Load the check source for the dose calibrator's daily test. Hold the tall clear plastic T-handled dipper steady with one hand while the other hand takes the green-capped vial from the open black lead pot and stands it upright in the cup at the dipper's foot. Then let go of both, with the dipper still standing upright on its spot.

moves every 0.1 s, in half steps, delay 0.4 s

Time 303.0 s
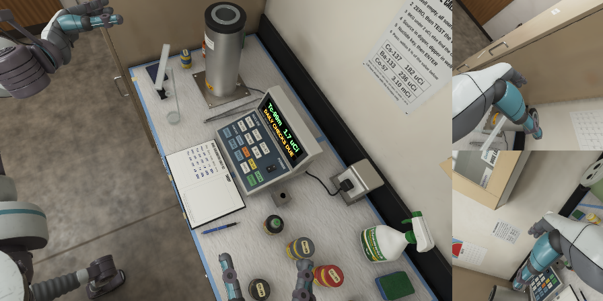C564 R526622254506501600599513494119t521486652i530630654m506630655e513718147 L437614396586498550547465419119t521513652i530370654m506370654e316660388

hold
Ri499500500m500498500
Ri497500500m500476498
Ri494500500m501446482
Ri493500499m502434454
Rm502453449
Rm502480464
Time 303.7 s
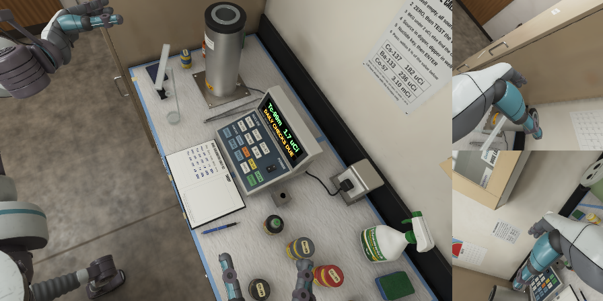C564 R526622254506501600599513494119t521486652i529630654m506623654e513718147 L437614396586498550547465419119t521513652i530370654m506370654e316660388

hold
Rm500498492
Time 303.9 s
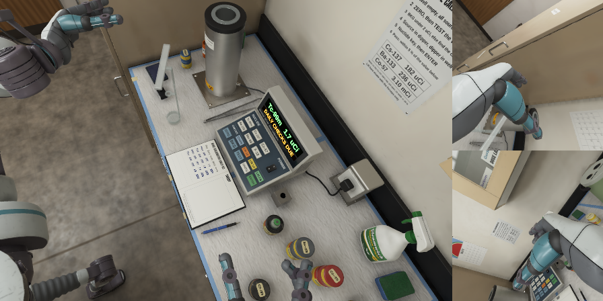C564 R526622254506501600599513494095t521486652i524628654m507574634e513718147 L437614396586498550547465419119t521513652i530370654m506370654e316660388

Rm500500494
Rm500500496
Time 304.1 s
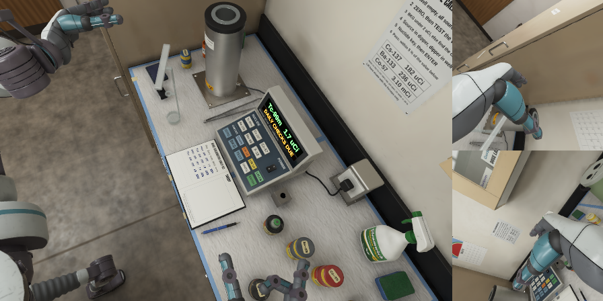C564 R526622254506501600599513494084t521486652i522626654m508556602e513718147 L437614396586498550547465419119t521513652i530370654m506370654e316660388

Le491492495
Le487486491
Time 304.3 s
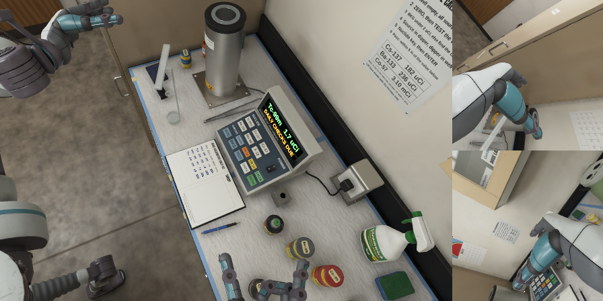C564 R526622254506501600599513494083t521486652i522625654m508554597e513718147 L437614396586498550547465419119t521513652i530370654m506370654e316660388

Le484482488
Le484482488
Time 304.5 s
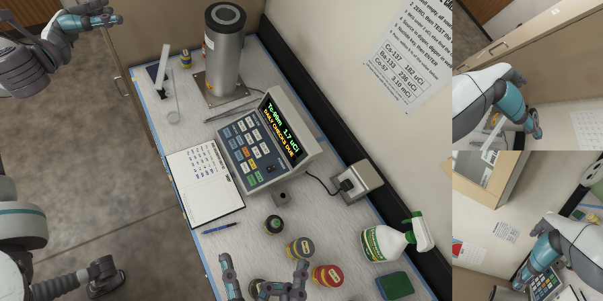C564 R526622254506501600599513494083t521486652i522625654m508555593e513718147 L437614396586498550547465419119t521513652i530370654m506370654e316660388

Le482480487
Le483478486
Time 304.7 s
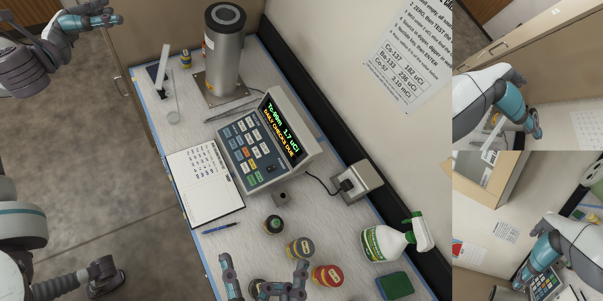C564 R526622254506501600599513494083t521486652i522625654m508554593e513718147 L437614396586497550546465419119t521513652i530370654m506370654e315659387

Le482476484
Le480474483
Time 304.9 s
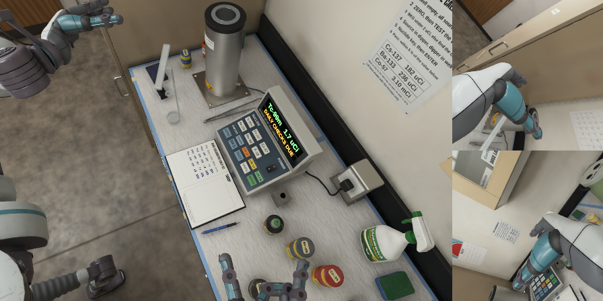C564 R526622254506501600599513494083t521486652i522625654m508554593e513718147 L437614396586497550546465419119t521513652i530370654m506370654e313657386

Le480470480
Le480468477
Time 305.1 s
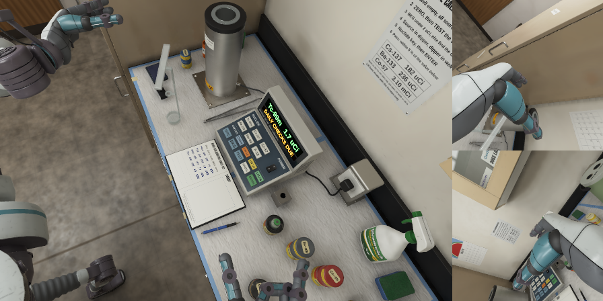C564 R526622254506501600599513494083t521486652i522625654m508554593e513718147 L437614396586497550546465419119t521513652i530370654m506370654e311655385

L498498499e477466475
Ri499499500 Le477464472
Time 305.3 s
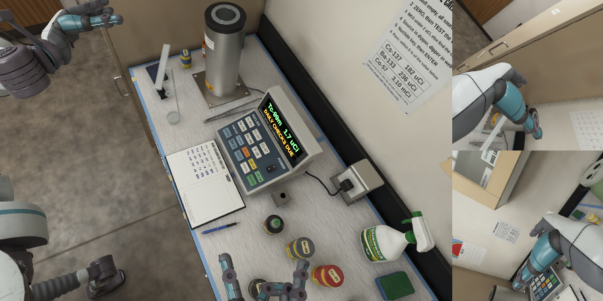C564 R526622254506501600599513494083t521486652i522625654m508554593e513718147 L437614396586497550546465419119t521513652i530370654m506370654e309652383

R500504503497500497500t500503501i499496500 L500500500503502503500t500497501i500503501m500504500e480478480
R503510505494498495500t500507501i500493500 L502506501506504505500t500493501i500507501m500507500e488504495
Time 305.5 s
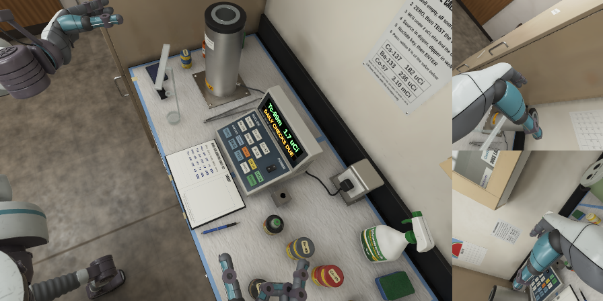C564 R526622254506501600599513494083t521486652i522625654m508554593e513718147 L437614396586497551547465419119t521513652i530370654m506370654e308651382

R507522514485494490500t500510501i500493499 L505512504511510509500t500490501i500510501m500510500
R511534520476492485500t500511501i500493499 L506516508518514513500t500489500i500510500m500511500
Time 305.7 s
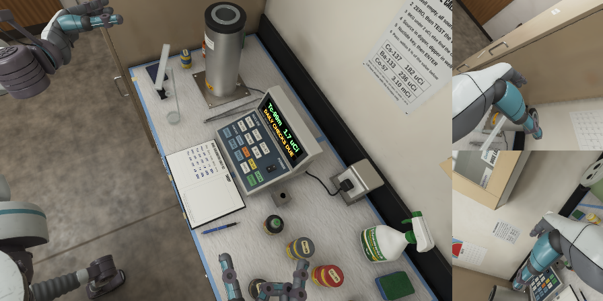C564 R526622254506501600599513494083t521486652i522625654m508554593e513718147 L437614396586498550547465419119t521513652i530370654m506370654e306648379

R510536522473492482500t500510500i500493499 L508516509519516514500t500490500i500510500m500511500
R508530518476492485500t500510500i500492500 L505514507518516513500t500490500i500510500m500511500
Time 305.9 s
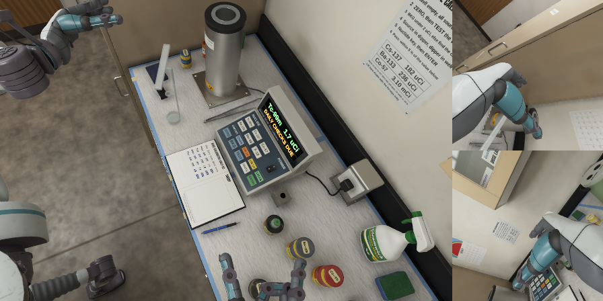C564 R526623255506503600599511494077t522489653i521619656m508554593e513718147 L437614396587498549546467417116t522510653i530374655m506374654e303645377

R508526515481494486500t500511500i500490500 L506512502516514512500t500490500i500510500m500510500e500566518
R508524512481494486500t500511500i500490500 L507512501516514512500t500489500i500510500m500511500e489538501
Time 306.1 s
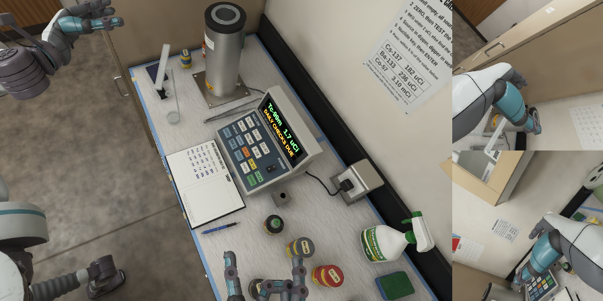C564 R528627257503511599600506496067t522497653i521613655m508554593e512718145 L437615396589499545543474413101t522503653i530382655m506381654e303652380

R507524514481494486500t500511500i500489500 L506510502516512512500t500489500i500510500m500511500e475522492
R505524512478494486500t500510500i501489500 L506510502516514512500t500489500i500511500m500511500e465506480
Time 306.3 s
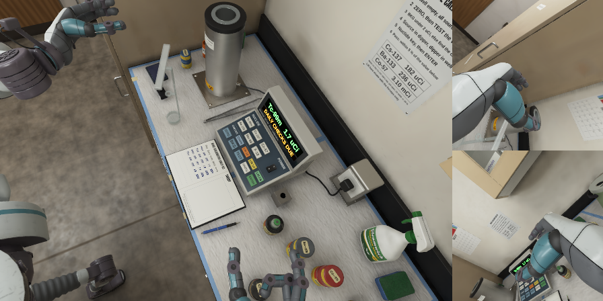C564 R528631259501519598600500499058t522503653i521609655m508554593e512717143 L438617397592501539539482410088t522497653i530388655m506388654e304661383

R505526518476492485500t500510500i501490500 L506510505518516513500t500490500i500511500m500511500e448484465
R509530521473490482500t500509500i500495500 L505512507522518514500t500491500i500505500m500505500
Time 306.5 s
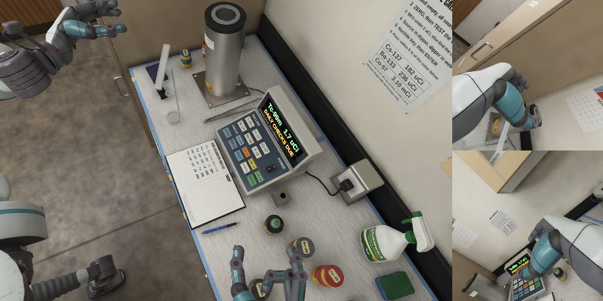C564 R529634260500526597600495501048t522510653i521602655m508554593e512716142 L439618397594503535535489407075t522490653i530395655m506394654e302666383

R509532521470490479500t500500499i500498500 L505512504525520517500t500493500i500505500m500505500
R509534521469490478500t500511498i501486498m500500497 L507514504525520520500t500498500i500504500m500503500
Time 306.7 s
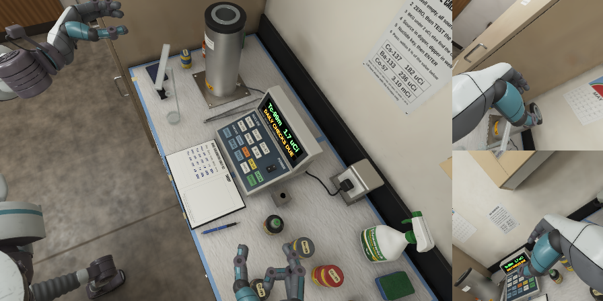C564 R530636261500533594599490504038t522516653i522595655m508554593e512715141 L440619397595504530530497405061t522483653i530401655m506402655e299667382

R509532521469490478500t500501500i500498500m500500499 L508514507525520520500t500502500i500502500m500501500
R510532522469490478500t500503500m500500501 L508514507525522520500t500496499i500505499m500502499
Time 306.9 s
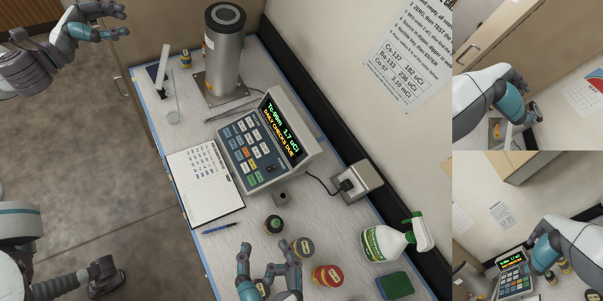C564 R531640264499542591598484509030t522522654i522590655m508554593e512713141 L441621397597507525524505403050t522478653i530407655m506407654e293664377

R507532522469490478500t500500501 L506512505525522520500t500499500i500501500m500501500
R506532521469490478500m500500501 L506510505524522518500t500499500i500501500
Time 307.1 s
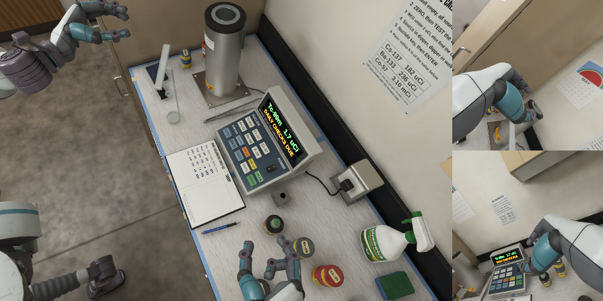C564 R531644265500552585596478514027t522524653i522587654m508554592e512710141 L442622397598512518517516403045t522475653i530409655m506409654e288662373

R506532521469490478500 L507510504525522517500t500500501i500498500
R506530521469490478500e512480523 L509512505527522518500t500499500i500499500
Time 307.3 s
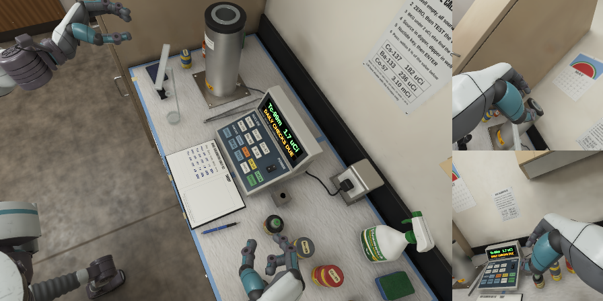C564 R533648267501562579594472521023t521526653i522586655m508554592e513708142 L443624398598517512508526404044t522475653i530411655m506410654e284660369

R507530522469490478500 L510512504525522520500
R506530524469490478500 L510510504525522520500
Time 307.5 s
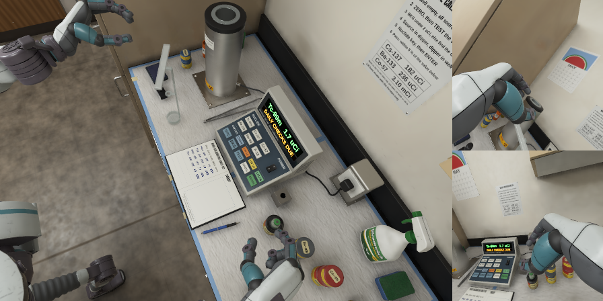C564 R533651269503570571591468527023t522527653i522588655m508554593e514706143 L443626398597523507498534406042t522474653i530412655m506410654e281658366

R506532521469490478500 L511508502525522520500
R503532521469490478500 L510510504525520520500
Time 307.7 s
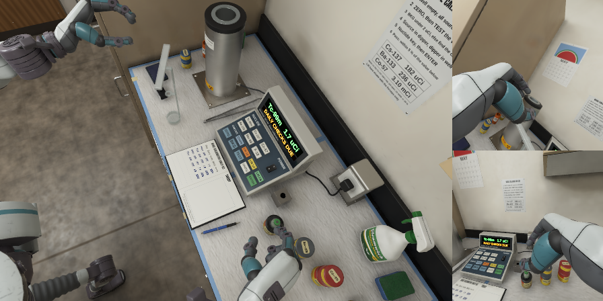C564 R534655271507577563587464535023t522528653i522588655m509554593e515703145 L444627398596528501489543410042t522474653i530411655m506411654e279655363

R506534521469490478500 L511510502527520518500
R506534524469490478500 L511510502527522518500
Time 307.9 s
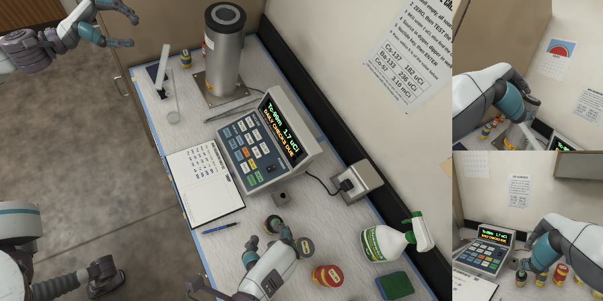C564 R535658273510582556584462540023t522528653i522588655m509554593e516703146 L445628398594533498481548414042t522473653i530411655m506411654e279652362

R506534524469490478500 L513510503524522518500
R504534522469490478500 L514510502524522518500
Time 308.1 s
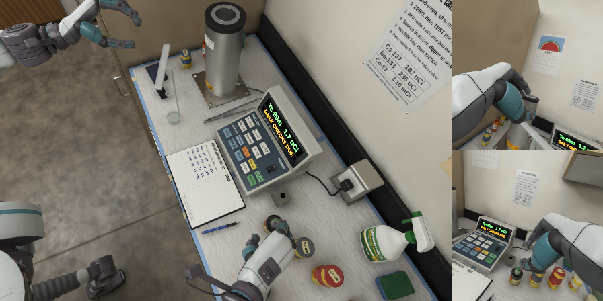C564 R536662275516588545578461549023t522528653i522588655m509554593e517699149 L446630399591542494469555423042t522473653i530411655m506411654e279641356

R504536522469490478500 L514510499525522520500
R505538525469490478500 L514512499525522520500
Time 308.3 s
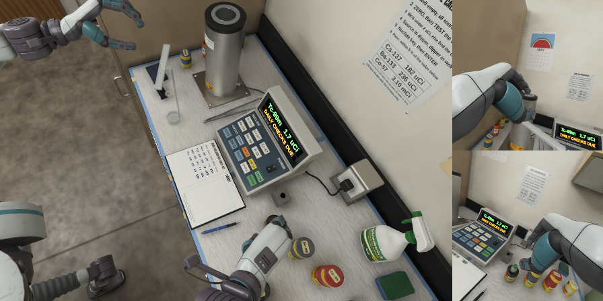C564 R536665276520590537574461555023t522528653i522588655m509554593e518698151 L447631398588546492462559429042t522473653i530411655m506411654e280637354

R505538525469490478500 L513512501524522518500
R506540524469490478500 L514514502524522518500
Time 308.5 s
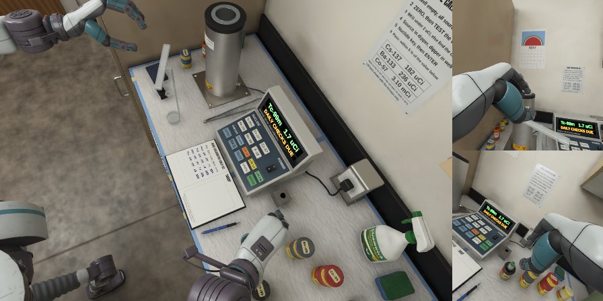C564 R537669279528593525567462563023t522528653i522588655m509554593e519694155 L448633399583554489451563440042t522473653i530411655m506411654e285621347

R505542525469490478500 L511514502525522520500
R506542524469490478500 L513514501525520520500
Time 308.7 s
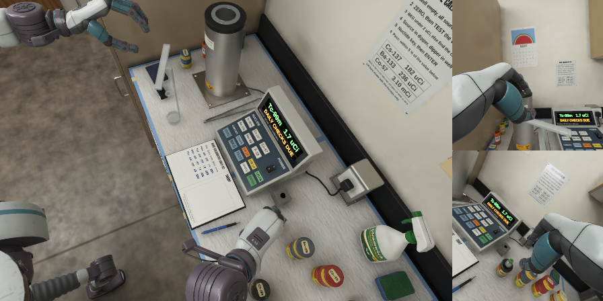C564 R538672281533593518563464569023t522528653i522588655m509554593e519693156 L449634399579560489444564448042t522473653i530411655m506411654e288616345

R506544524469490478500 L514514499525520517500
R506546527469490478500 L516514500525522517500
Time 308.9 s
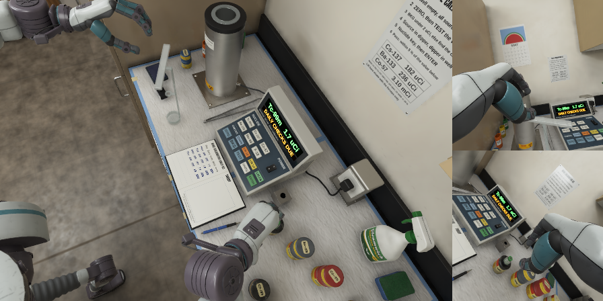C564 R539677283541591507557469576023t522528653i522588655m509554593e520691161 L450636399573567488434565461042t522473653i530411655m506411654e296607342

R505548528469490478500e503470524 L514518502524520518500
R505548528470490479500e501454520 L514518502524520518500
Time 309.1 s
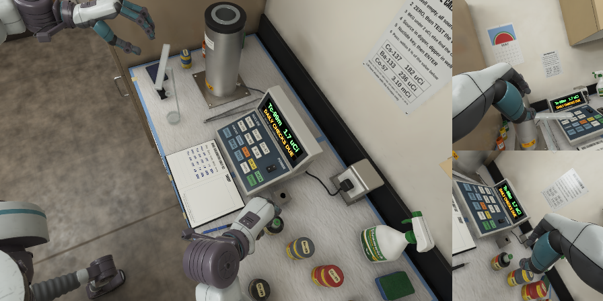C564 R540682285548588498552474581023t522528653i522588655m509554593e521689164 L451638399567573490427563472042t522473653i530411655m506411654e301602340

R507542522475492480500e501456514 L513512498521518516500
R504532517482494487500e500466516 L508510499515512510500
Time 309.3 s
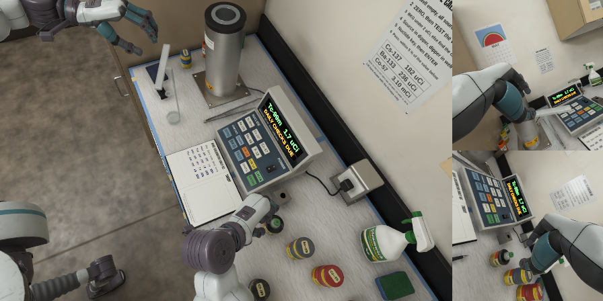C564 R541686287555583490547479586023t522528653i522588655m509554593e521688167 L452640399562578492422561484042t522473653i530411655m506411654e305600341

R502520510490496494500e499476507 L506506500508506507500
hold
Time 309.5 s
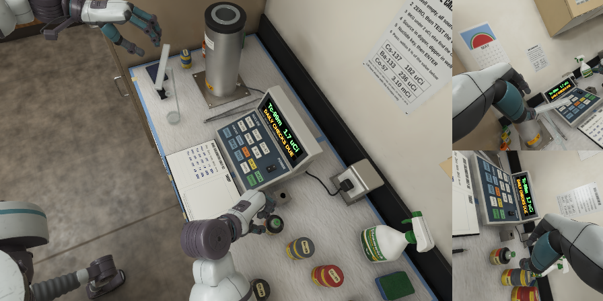C564 R542690290560578484544484589023t522528653i522588655m509554593e522687168 L453642399558581494418557492042t522473653i530411655m506411654e308598341

R500502500498498499500
L500498500500500500500
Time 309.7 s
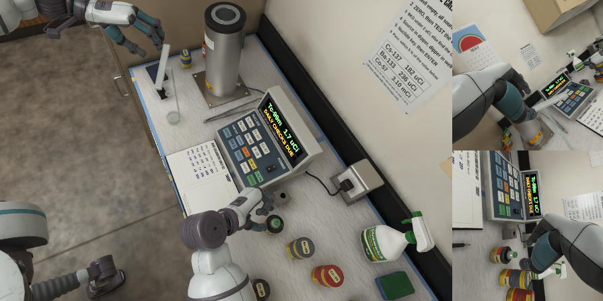C564 R543694292566572479540489591023t522528653i522588655m509554593e522682170 L454643399553585496415553501042t522473653i530411655m506411654e312596341

hold
R502502501 L503504500
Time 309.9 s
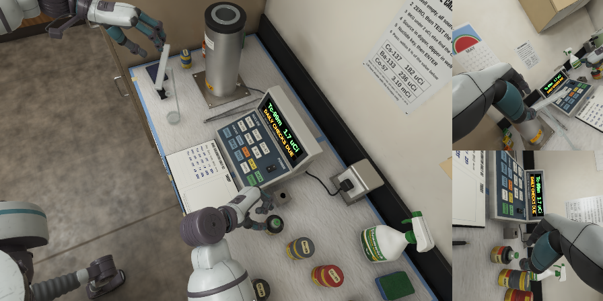C564 R543696292567570477539492592023t522528653i522588655m509554593e522678171 L455644399551586497414552504042t522473653i530411655m506411654e315594341

R507510501502500501500e498492496 L504510495
R516520500e498484485 L511518491
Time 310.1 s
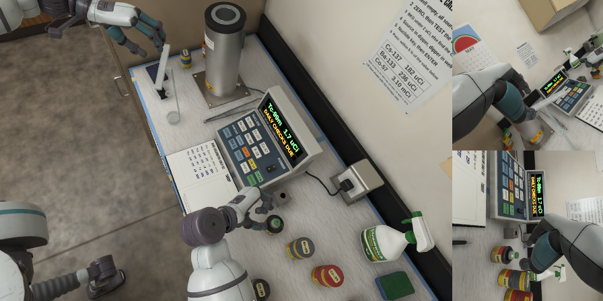C564 R543696292568570478539492592023t522528653i522588655m509554593e522678171 L454643399551586497414552504042t522473653i530411655m506411654e315594341

R525530498e497488482 L517528486
R530536497 L523538486
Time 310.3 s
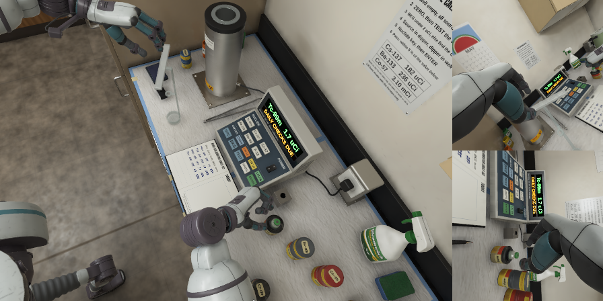C564 R543696292568570478539492592023t522528653i522588655m509554593e522679171 L455644399551586497414551504042t522473653i530411655m506411654e315594341

R525534495 L525542490
R522526496 L522536493t500497500i500504500m500503500
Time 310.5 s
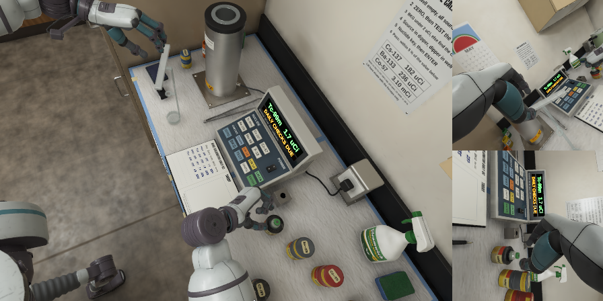C564 R545698292567570478539491592023t522528653i522588655m509554593e521677170 L456645399551586497414552504042t522473653i530411655m506411654e315595342

R520522496 L515526498503500500500t500495500i500505500m500505500
R518518495t500504500i500497500 L508514499i500506500m500505500
